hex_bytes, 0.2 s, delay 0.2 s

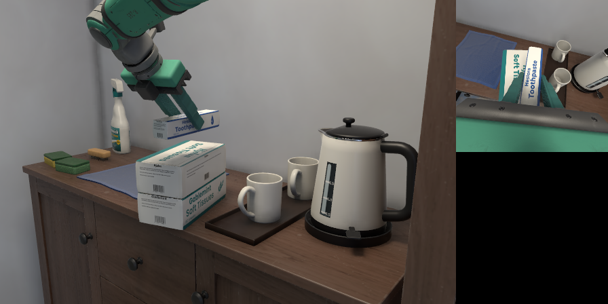R -86 157 893, 38 72 58, 83 0 -55, 42. Camera 1187, 0 25 97, 100 0 0

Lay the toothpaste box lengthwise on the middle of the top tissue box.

7F275C9118757FE780B27
